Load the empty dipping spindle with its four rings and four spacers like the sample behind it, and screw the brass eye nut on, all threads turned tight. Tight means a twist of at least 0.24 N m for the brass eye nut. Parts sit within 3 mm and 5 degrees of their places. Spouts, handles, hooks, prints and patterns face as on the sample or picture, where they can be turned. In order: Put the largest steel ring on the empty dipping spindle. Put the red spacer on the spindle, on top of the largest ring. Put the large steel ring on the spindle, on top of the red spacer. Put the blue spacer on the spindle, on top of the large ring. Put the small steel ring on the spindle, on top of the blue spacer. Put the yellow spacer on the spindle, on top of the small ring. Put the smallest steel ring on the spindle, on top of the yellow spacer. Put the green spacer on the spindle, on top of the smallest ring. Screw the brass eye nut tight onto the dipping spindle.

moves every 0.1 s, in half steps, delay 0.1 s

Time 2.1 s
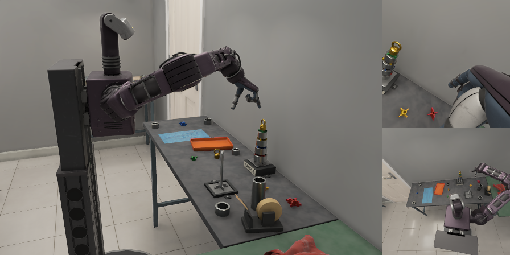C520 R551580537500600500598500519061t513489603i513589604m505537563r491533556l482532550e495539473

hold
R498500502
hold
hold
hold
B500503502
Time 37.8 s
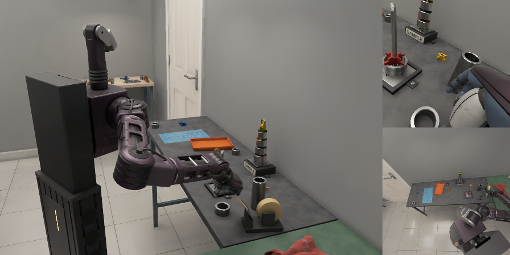C520 R531647496482593534588500547043t512501604i512577605m505536562r492534555l482533550e467591433

hold
R500502504
hold
R500502504
R497514510
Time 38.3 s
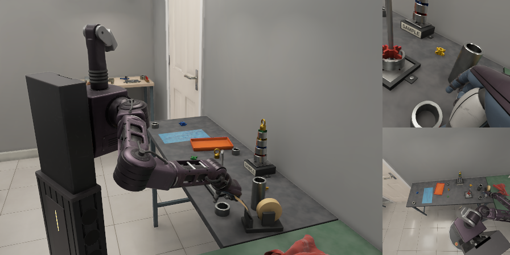C520 R531651497483593534590500544043t512501604i512577605m505536562r492534555l482533550e467591433

R493530515
R493542517
R493544517t500506500i500496500
R495534512e508520505
R498522506t500505500i500496500e504512502
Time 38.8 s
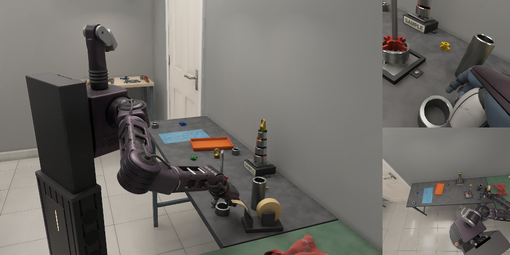C520 R530659500484593534590500544041t512502604i512576605m505536562r492534555l482533550e470594434

R500512502t500504500i500496500e504506502
R500506502t500504500i500496500e504504502
Ri500495500
Rt500499500i500499500
Rt501508500i501491500m500500499r500500499
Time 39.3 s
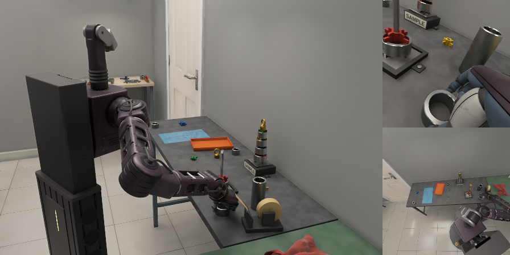C520 R530663500483593534590500544033t512508604i512571605m505536562r492534555l482533550e470596434

Rt501518498i501482498m500500498r500500497l500500498
Rt502525496i503476496m500500497l501500498
Rm500500497
R500496502t502526495i503475495m500500497r500500498l501501498
R500476504m500500497r500500498
R500450504r500500498l500500498
